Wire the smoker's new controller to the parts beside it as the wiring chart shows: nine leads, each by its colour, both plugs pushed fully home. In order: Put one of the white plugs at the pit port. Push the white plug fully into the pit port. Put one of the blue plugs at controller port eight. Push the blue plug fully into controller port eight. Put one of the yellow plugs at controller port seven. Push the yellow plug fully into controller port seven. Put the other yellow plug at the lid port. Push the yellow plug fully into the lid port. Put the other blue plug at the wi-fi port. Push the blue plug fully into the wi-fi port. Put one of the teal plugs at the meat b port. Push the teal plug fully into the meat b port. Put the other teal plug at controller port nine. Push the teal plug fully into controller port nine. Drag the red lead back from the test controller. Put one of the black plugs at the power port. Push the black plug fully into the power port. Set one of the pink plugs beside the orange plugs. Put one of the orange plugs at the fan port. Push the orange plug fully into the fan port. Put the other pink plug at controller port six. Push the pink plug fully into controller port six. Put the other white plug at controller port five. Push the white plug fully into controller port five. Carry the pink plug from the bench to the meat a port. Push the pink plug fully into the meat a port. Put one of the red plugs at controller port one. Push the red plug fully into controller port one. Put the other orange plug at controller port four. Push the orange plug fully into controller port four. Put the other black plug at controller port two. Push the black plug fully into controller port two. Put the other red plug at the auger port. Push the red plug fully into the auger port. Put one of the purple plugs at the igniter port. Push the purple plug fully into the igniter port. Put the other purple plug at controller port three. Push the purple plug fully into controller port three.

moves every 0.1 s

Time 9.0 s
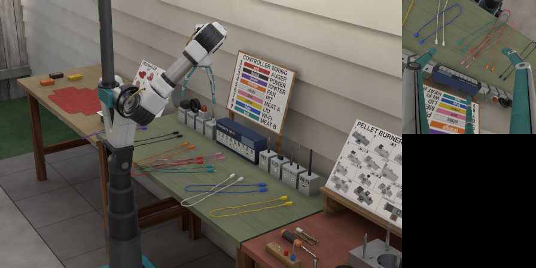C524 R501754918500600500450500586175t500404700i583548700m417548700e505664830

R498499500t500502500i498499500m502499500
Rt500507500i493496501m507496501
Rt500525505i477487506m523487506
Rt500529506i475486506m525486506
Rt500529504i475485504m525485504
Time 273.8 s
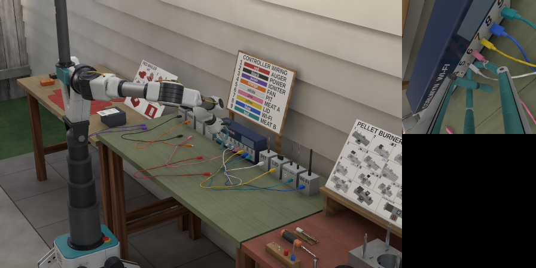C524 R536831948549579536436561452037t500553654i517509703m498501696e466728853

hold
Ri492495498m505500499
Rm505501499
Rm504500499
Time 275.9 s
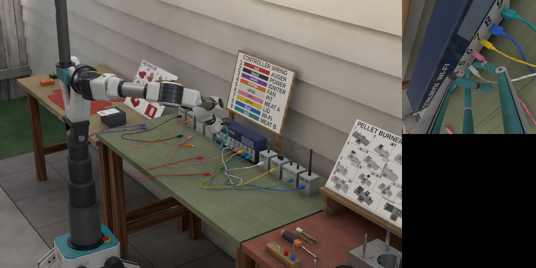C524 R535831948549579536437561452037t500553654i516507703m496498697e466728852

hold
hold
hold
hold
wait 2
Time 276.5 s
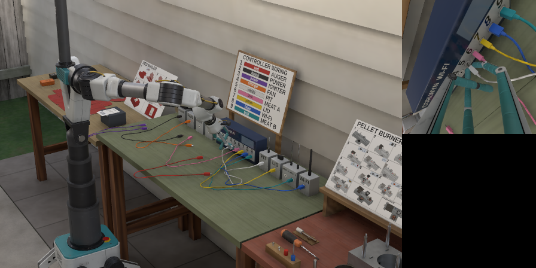C524 R535831948549579536437561452037t500553654i516507703m496498697e466728852

hold
hold
hold
hold
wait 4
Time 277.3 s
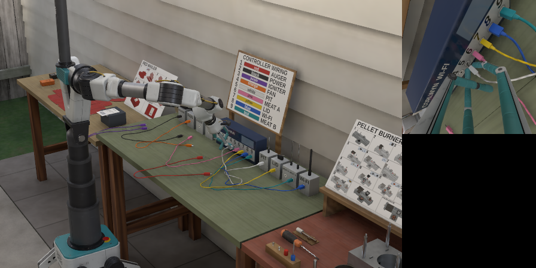C524 R535831948549579536436561452037t500553654i516507703m496498697e466728852

hold
hold
hold
hold
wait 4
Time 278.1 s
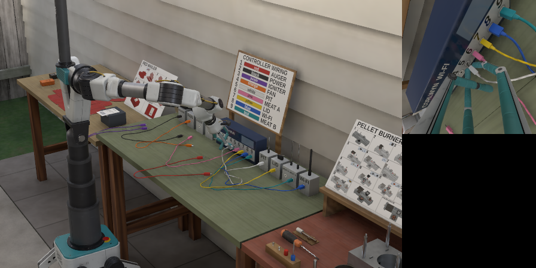C524 R535831948549579536436561452037t500553654i516507703m496498697e466728852

hold
hold
hold
hold
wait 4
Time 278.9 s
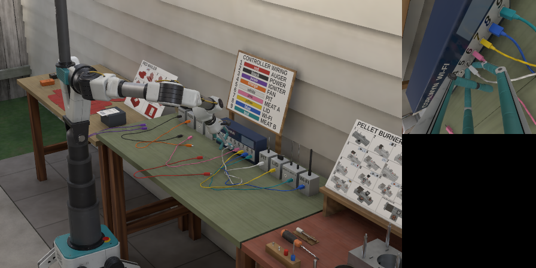C524 R535831948549579536436561452037t500553654i516507703m496498697e466728852

hold
hold
hold
hold
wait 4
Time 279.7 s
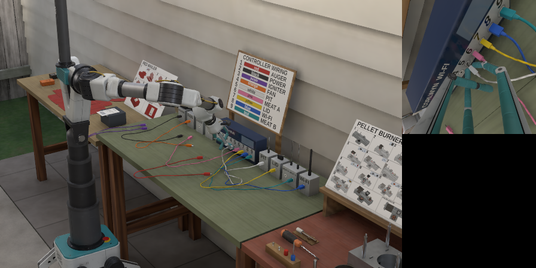C524 R535831948549579536436561452037t500553654i516507703m496498697e466728852

hold
hold
hold
hold
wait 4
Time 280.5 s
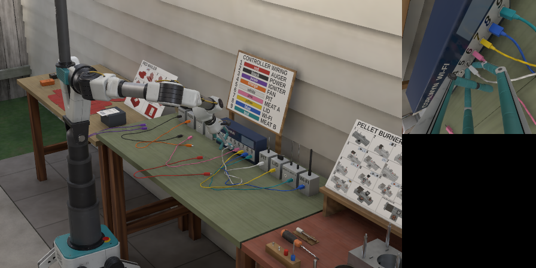C524 R535831948549579536436561452037t500553654i516507703m496498697e466728852

hold
hold
hold
hold
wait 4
